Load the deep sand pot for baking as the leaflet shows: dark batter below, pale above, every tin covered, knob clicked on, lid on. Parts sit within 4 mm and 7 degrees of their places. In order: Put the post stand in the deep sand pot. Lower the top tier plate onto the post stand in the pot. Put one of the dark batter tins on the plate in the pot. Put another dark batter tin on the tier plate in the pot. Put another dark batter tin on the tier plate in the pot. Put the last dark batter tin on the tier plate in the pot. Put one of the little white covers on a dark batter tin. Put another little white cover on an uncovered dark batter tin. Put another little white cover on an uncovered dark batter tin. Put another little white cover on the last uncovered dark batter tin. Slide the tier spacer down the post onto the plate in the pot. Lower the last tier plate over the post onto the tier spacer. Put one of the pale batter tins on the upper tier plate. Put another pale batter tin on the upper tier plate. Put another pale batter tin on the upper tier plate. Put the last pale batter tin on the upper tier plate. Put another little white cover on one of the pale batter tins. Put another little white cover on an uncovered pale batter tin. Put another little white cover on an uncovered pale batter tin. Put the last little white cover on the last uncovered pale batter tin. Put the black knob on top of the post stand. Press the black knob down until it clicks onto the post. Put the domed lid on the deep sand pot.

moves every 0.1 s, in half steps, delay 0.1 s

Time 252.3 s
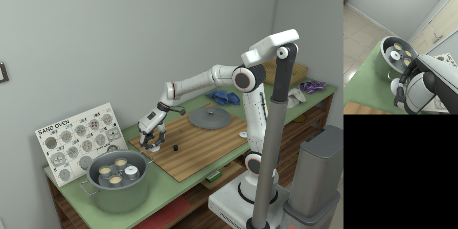C531 R466731559502600500413502451002t524549654i526581656m509564589r486561579l469559572e566623523

R402486455
R404490456500502504500
R405496457
R411500459
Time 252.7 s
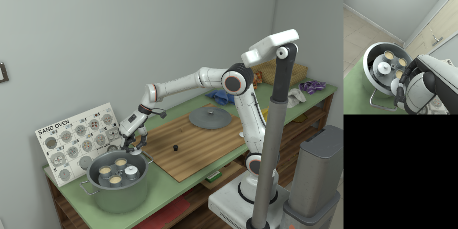C531 R445729550502600501412502452002t524549654i526581656m509564589r486561579l469559572e556627524

R428500469500502504500
R449500477
R476498490
hold
